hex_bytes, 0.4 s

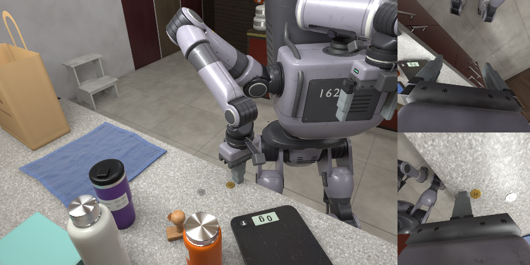R 79 525 528, 0 100 -1, -84 -1 -54, 0. L 368 337 530, 0 100 0, 100 0 0, 94. Camera 537, -3 57 82, 100 6 0

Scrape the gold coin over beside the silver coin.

8078C57F3800800800FF9800800800800800800000
